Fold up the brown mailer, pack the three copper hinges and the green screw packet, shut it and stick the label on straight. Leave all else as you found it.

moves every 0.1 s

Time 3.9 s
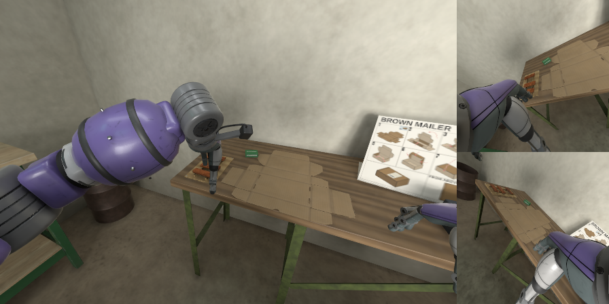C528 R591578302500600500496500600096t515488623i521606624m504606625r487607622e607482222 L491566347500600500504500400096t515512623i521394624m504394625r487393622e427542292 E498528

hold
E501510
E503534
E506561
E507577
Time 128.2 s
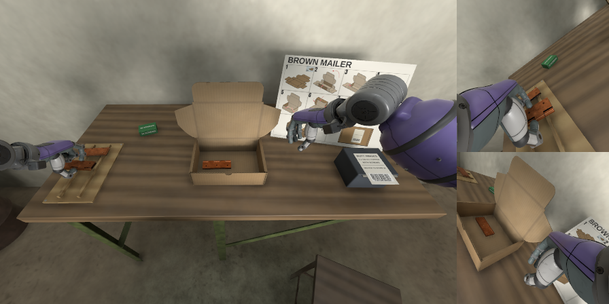C548 R551590342500600500456500590021t515529625i521565626m504564625r487565621e610558265 L385611336500600507501507400017t517475607i518431608m506455563r490458556e390573235 E500548

R501500500 L555486503e510511506
L553486504500501500500
L554487504
L554487504499501499500
L553487504
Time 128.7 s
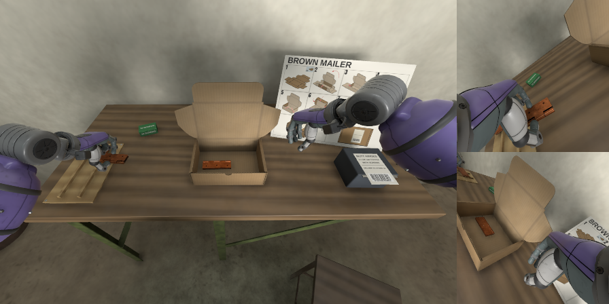C548 R551591342500600500456500590021t515529625i521565626m504564625r487565621e610558265 L413605338500600506500506400017t517475607i518431608m506455563r490458556e395578241 E500548

L554486504500502500500
L552487503500502500500
L554487503
L554489504499501499500
L555490504
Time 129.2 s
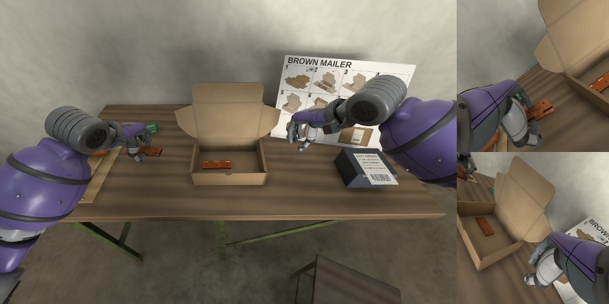C548 R551591342500600500456500590021t515529625i521565626m504564625r487565621e610558265 L441598340500600506497506400017t517475607i518431608m506455563r490458556e406583254 E500548

L554492504500501500500
L554494504500502500500
L554496505
L554497505
L555498507499499500500
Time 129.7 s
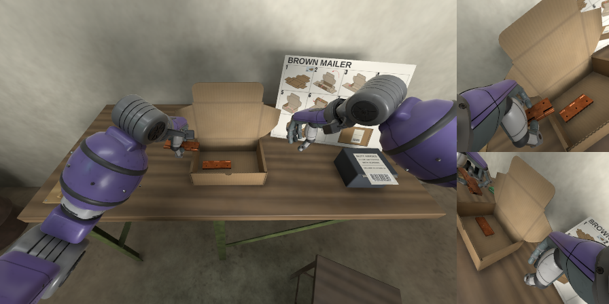C548 R551591342500600500456500590021t515529625i521565626m504564625r487565621e610558265 L470595343500600505496505400017t517475607i518431608m506455563r490458556e424587268 E500548

L552499509499498500500
L543502510499496500500
L532506509499496500500
L520514506500497500500
L511523503e502503498
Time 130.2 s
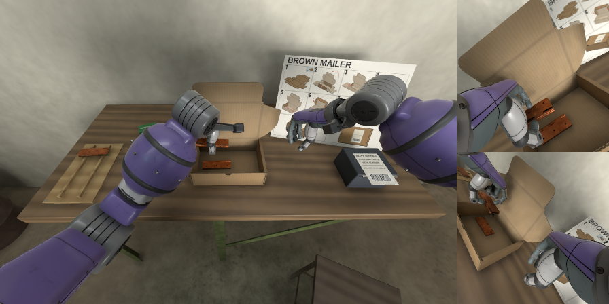C548 R551591342500600500456500590021t515529625i521565626m504564625r487565621e610558265 L490598347500600503501503400017t517475607i518431608m506455563r490458556e441586276 E500548

L504535501e494507492
L500540501e494510487
L500539499e497510486
L500534499
L500526500
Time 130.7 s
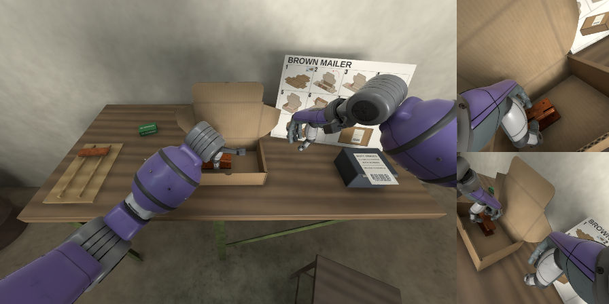C548 R551590342500600500456500590021t515529625i521565626m504564625r487565621e610558265 L491617347500600503501503400017t517475607i518431608m506455563r490458556e440590270 E500548

L500519500t501493498i501507497r500499500
L500510500t500498499i500503499r500499500
L500504500t500501500i500499500r500501500
L500501500t500501500i500498500r500501500
Lt500502500i500498500
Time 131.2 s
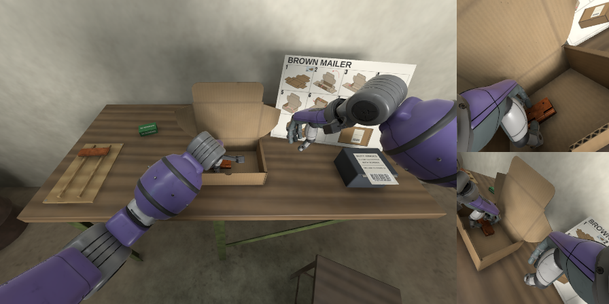C548 R551590342500600500456500590021t515529625i521565626m504564625r487565621e610558265 L491622348500600504501504400019t517476607i517430608m506455563r490458556e440592269 E500548

Lt500503500i500497500
Lt499505500i499494500m500501502r500500502
Lt499507501i499493500m500501505r500501505
Lm500502507r500502506
Lt499503500m500501507r500502506
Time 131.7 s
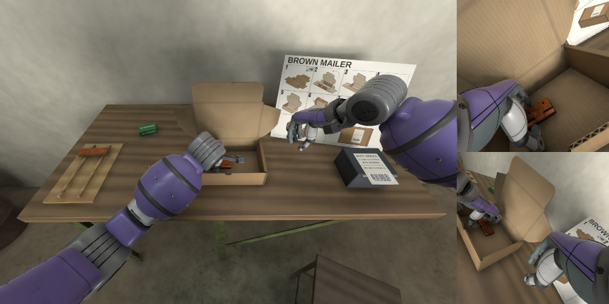C548 R551590342500600500456500590021t515529625i521565626m504564625r487565621e610558265 L491622347500600504501504400029t516484608i517422608m506457568r490459560e440592268 E500548

Lm500500506r500501505
L500498500
L500494500
L500482500499500500500r500500501
L500464500498500500500i499500500
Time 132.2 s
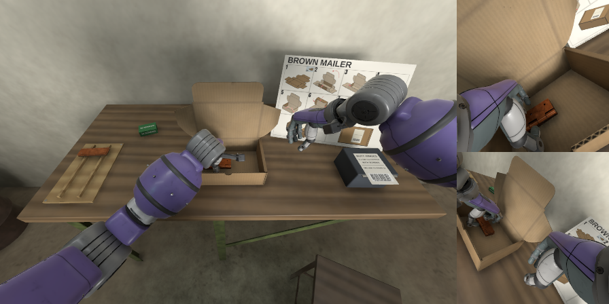C548 R551590342500600500456500590021t515529625i521565626m504564625r487565621e610558265 L491619347500600503501503400030t515485607i516422608m506457574r490460565e440591270 E500548

L499456500497500500500t501499500
L497459499
L491468496498501500500
L482476492499502500500
L471483489500502500500e474497495
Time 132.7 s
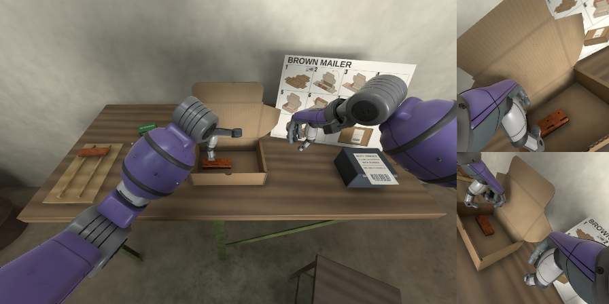C548 R551591342499600500456500590021t515529625i521565626m504564625r487565621e610558265 L488600345500600500500500400029t516484607i516422608m506457574r490460566e438586275 E500548

L461488488501502501500e465498489
L454494490501501500500
L450500494501500500500
L447503499501499500500
L447504503500498500500
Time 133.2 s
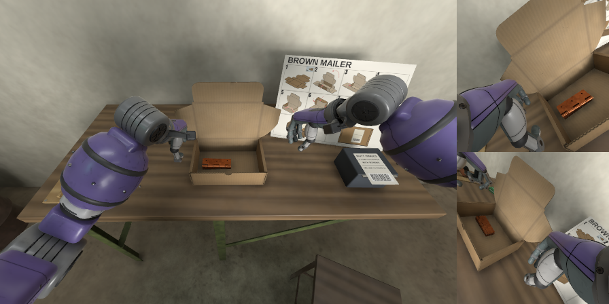C548 R551590342499600500456500590021t515529625i521565626m504564625r487565621e610558265 L464598342500600502499502400029t516484607i516422608m506457574r490460566e420586266 E500548

L448504506500498500500
L449505509501498500500
L448505511
L450504511501499500500
L449505511501498501500
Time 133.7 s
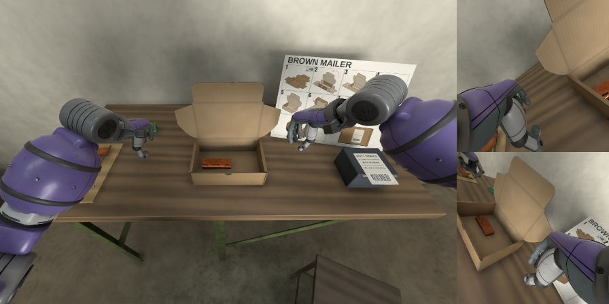C548 R551590342499600500456500590021t515529625i521565626m504564625r487565621e610558265 L436600346500600503502503400029t516484607i516422608m506457574r490460566e406581258 E500548

L449505511
L449505511501498500500
L449504511
L449505511501498500500
L450504511
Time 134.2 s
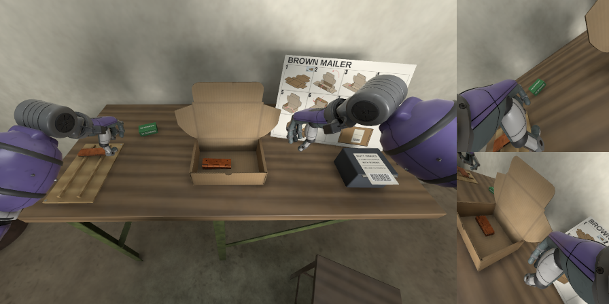C548 R551590342499600500456500590021t515529625i521565626m504564625r487565621e610558265 L409602352500600505505504400029t516484607i516422608m506457574r490460566e399576255 E500548

L450505511501498501500
L449504511
L448505511501498500500
L450504511
L460503509501499500500
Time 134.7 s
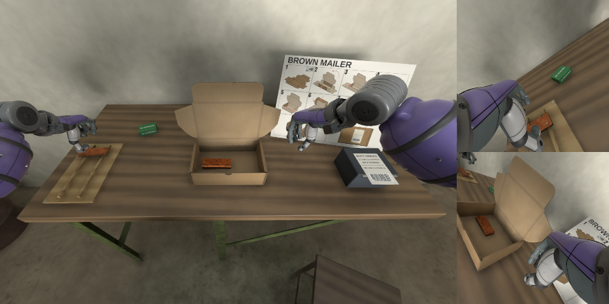C548 R551590342500600500456500590021t515529625i521565626m504564625r487565621e610558265 L382605358500600505507505400029t516484607i516422608m506457574r490460566e396569259 E500548

L482501504501499501500
L496501501
L500500500
hold
L501508501500501500500
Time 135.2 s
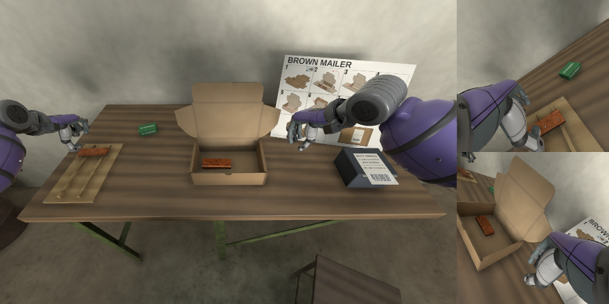C548 R551590342500600500456500590021t515529625i521565626m504564625r487565621e610558265 L377605359499600506508506401029t516484607i516422608m506457574r490460566e396568260 E500548

L501522501501502500500
L501531501
L501531501
L500527501
L500519500
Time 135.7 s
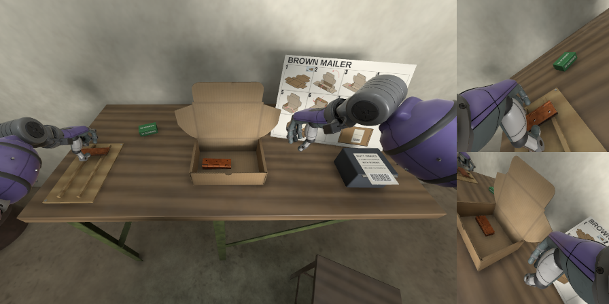C548 R551590342500600500456500590021t515529625i521565626m504564625r487565621e610558265 L378619359500600507506507400029t516484607i516422608m506457574r490460566e399572261 E500548

L500511500t501493499i501505500
L500506500t501488499i501511500
L500503500t501489500i502512500
Lt499501499i500501499
Lt499500499i500501498m500500498r500499498
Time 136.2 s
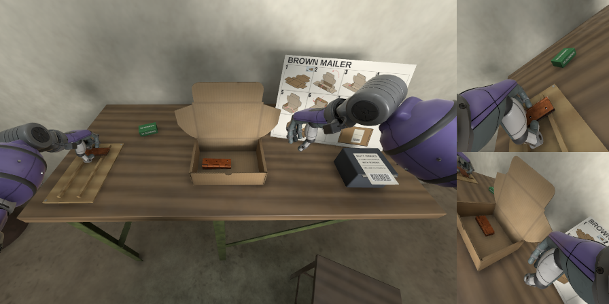C548 R551590342499600500456500590021t515529625i521565626m504564625r487565621e610558265 L378622359499600507506507400018t517476607i517430608m506457574r490460566e400573261 E500548

Lt500498498i500502498m500500497r500500497
Lt501496499i501504499m500500497r500500497
Lt501495499i501505499m500500497r500500497
L500498500t501494499i501506499m500500497r500500497
L500494500t501493498i501507498m500500497
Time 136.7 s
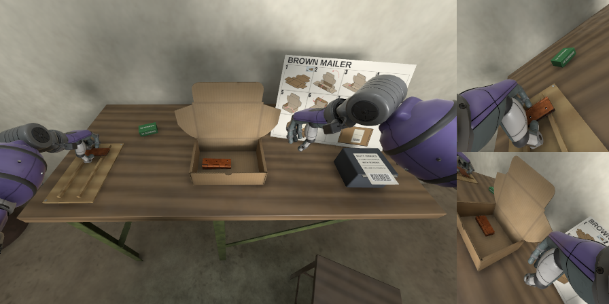C548 R551590342500600500456500590021t515529625i521565626m504564625r487565621e610558265 L378622359499600507506507400018t517476606i517430607m506456569r490460561e400573261 E500548

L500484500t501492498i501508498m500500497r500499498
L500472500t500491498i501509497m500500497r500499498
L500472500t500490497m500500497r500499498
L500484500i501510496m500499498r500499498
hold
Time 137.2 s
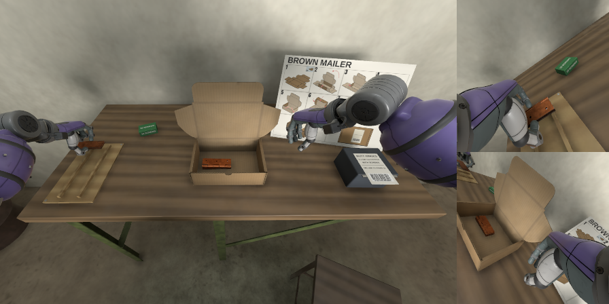C548 R551590342500600500456500590021t515529625i521565626m504564625r487565621e610558265 L378612359499600507506507400018t517476607i517430608m506456565r490459558e398570261 E500548

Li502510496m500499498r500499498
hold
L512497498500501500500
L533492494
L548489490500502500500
